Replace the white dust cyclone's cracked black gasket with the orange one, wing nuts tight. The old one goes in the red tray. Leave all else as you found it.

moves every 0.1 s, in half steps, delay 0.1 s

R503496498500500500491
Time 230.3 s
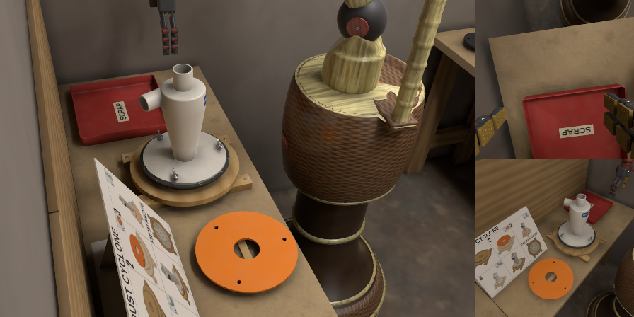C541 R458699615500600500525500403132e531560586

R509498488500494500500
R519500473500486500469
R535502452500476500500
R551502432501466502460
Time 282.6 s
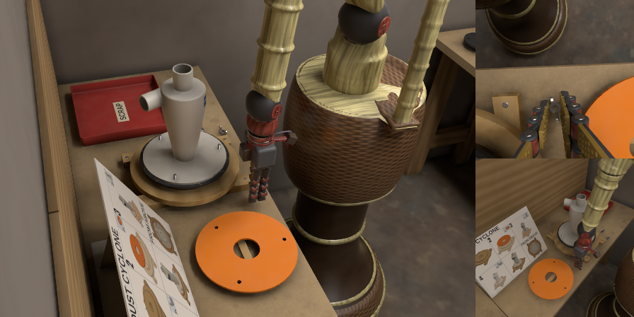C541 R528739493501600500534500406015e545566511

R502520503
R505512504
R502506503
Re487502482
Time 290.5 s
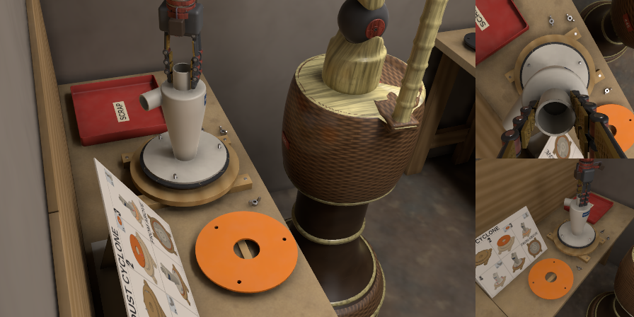C541 R480667519500600500598500482047e561540550

R502458499
R507456489
R515458473
R529474446
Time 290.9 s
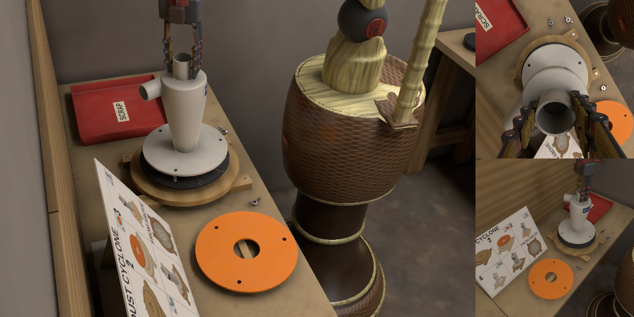C541 R480659517500600500598500482047e565538551

R541488422
R550496410
R550496407
R550496407
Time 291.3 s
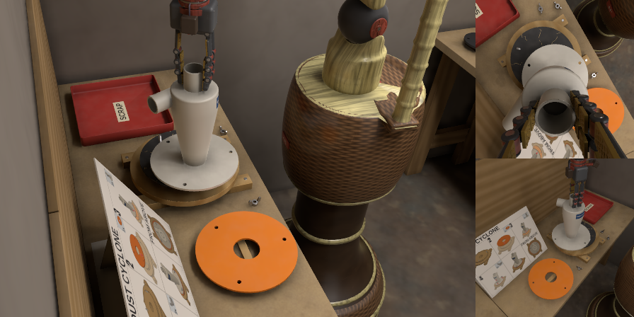C541 R489658500500600501598501482047e568538548

R549496408
R549496408
R550496407
R550498407
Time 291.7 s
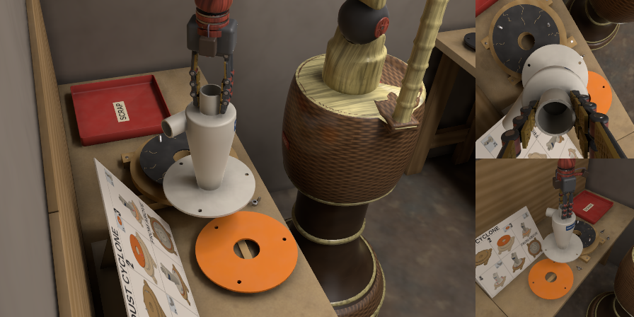C541 R499658479500600501598500482047e569539542

R550496407
R549496408
R549496408
R550496407
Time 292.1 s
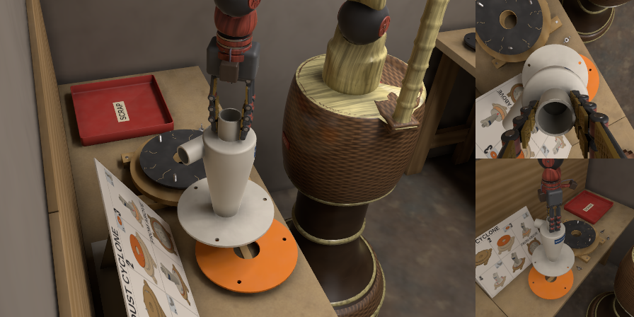C541 R510658458500600501598500482047e569541533

R549496405
R548496406
R549496408
R550494407
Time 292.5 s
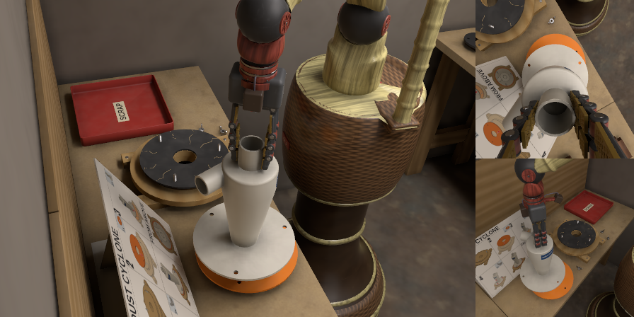C541 R520659437500600501598500482047e568545521

R549494405
R548496406
R549496408
R549496408
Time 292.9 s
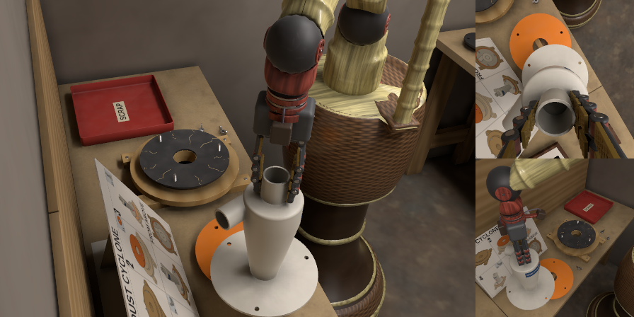C541 R531659415500600501598500482047e569551508

R549498408
R547510413
R542526423
R529550446
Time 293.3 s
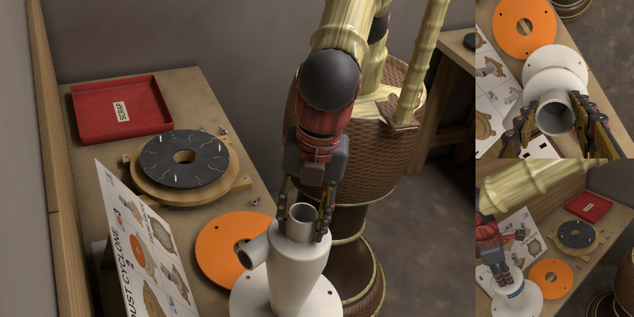C541 R541662395500600501598500482047e571560493

R516568472
R507572492
R501564502
R500548504
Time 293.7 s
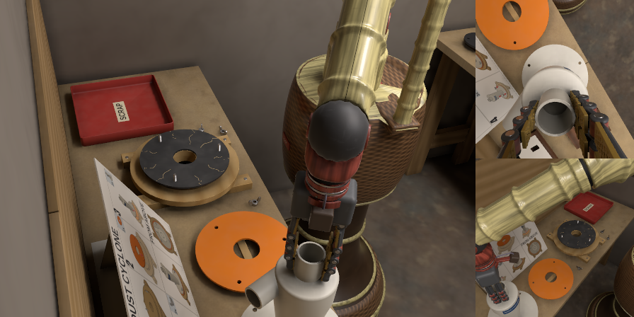C541 R544677389500600500598500482047e571568485

R500530504
R500518504
R501512506
R502504503
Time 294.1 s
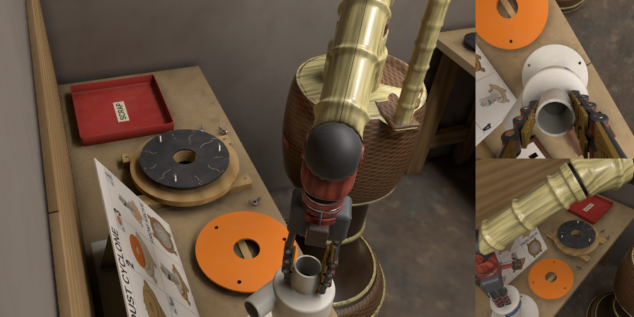C541 R544685389500600500598500482047e570571482

hold
hold
R502494503
hold
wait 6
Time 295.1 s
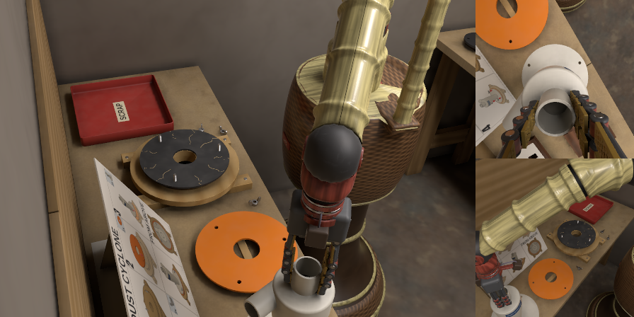C541 R544685389500600500598500482047e570572482

R502496503500500500525
hold
hold
hold
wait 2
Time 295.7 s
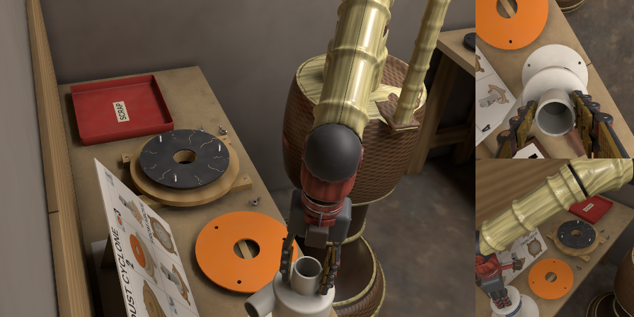C541 R544685389500600500598500482058e570572482

hold
hold
hold
hold
R501474502
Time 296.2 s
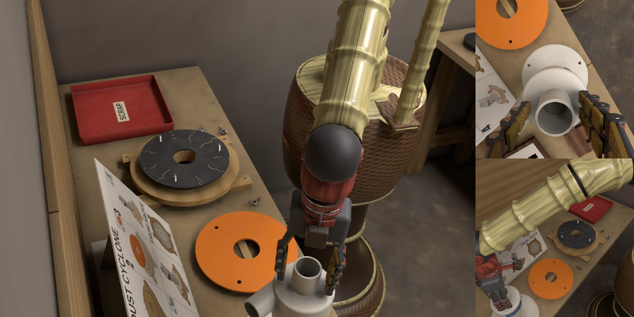C541 R544685389500600500598500482072e570572482

R500452504
R498430513498498501500
R494428529
R483448558500494500500
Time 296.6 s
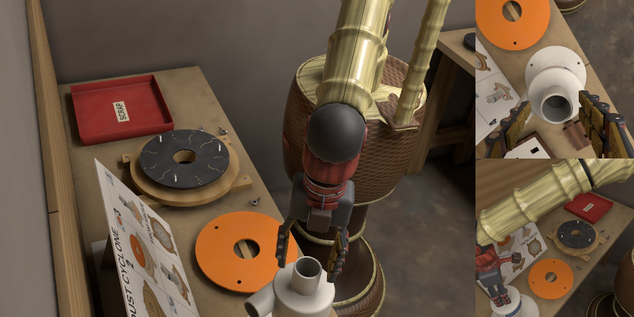C541 R544675390500600500599500483072e571568485

R471480590502490499500
R465496605502490499500
R464496603500490500500
R467500604500490500500
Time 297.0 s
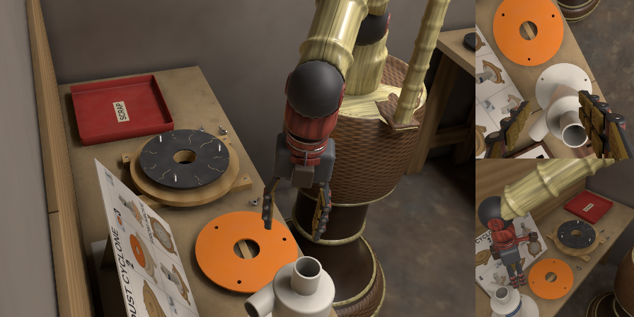C541 R537671409500600499599500490072e570558498

R467504604501490502503
R467510604503488501503
R468518601503488501505
R467526599503490501500
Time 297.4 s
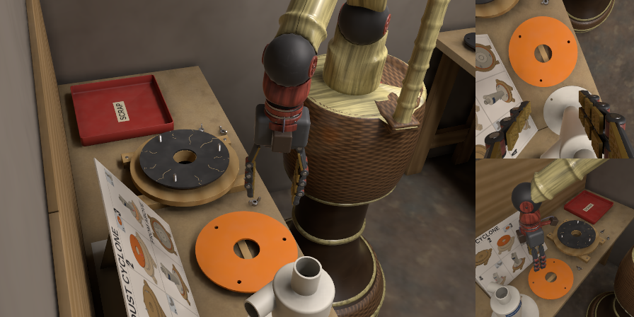C541 R530673432500600499600500498072e569550512

R467532599503490501508
R469536598501490502500
R469538596501490502500
R469538596501490502503
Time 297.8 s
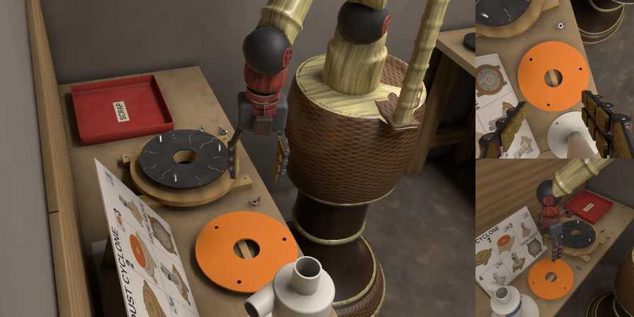C541 R522681453500600499600500506080e568547522

R468538597502490499506
R468540597502490499500
R468540597501488502500
R470540597501488502503
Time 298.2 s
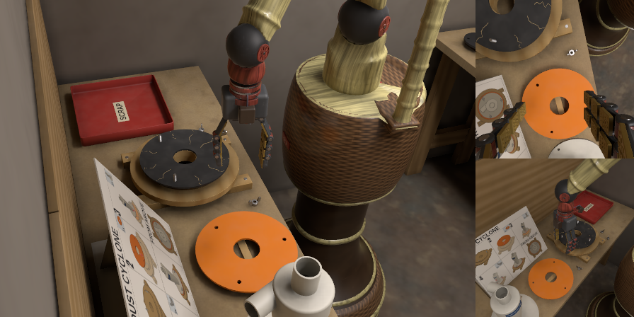C541 R515691473501600499599499514086e564546528

R470538597501490502506
R469538596502490503500
R469540596502490503500
R468540597501490502503
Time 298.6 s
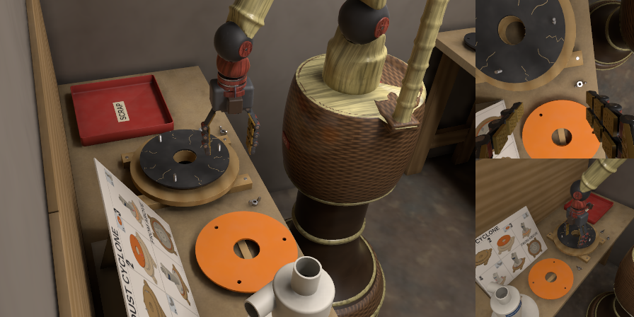C541 R508700494500600499597500522092e559547534

R468540597503490501506
R467540595503490501500
R471538590501490502500
R476530576502492503500
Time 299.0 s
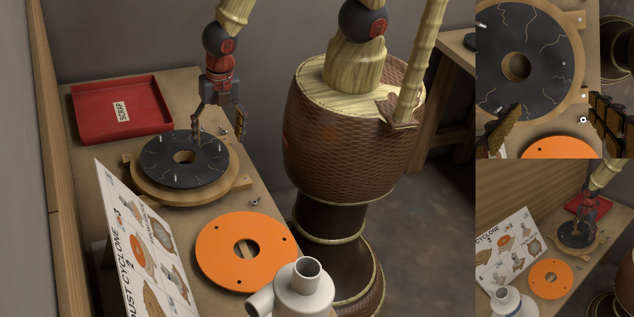C541 R501709514501600499595499530098e551550540

R482520557502494503500
R488512535
R493506520503498501500e479506500
R497500511
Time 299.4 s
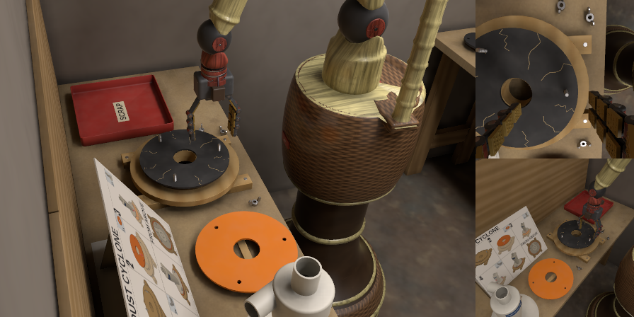C541 R498714525500600499594500534098e545553544

hold
R501498502
hold
hold
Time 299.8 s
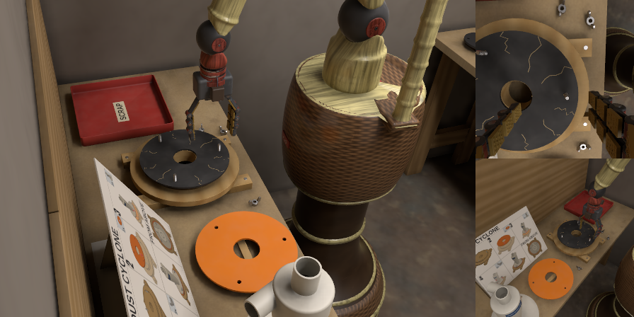C541 R498714526500600500594500534098e544553544

hold
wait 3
R503516501
R503536501
R501550502
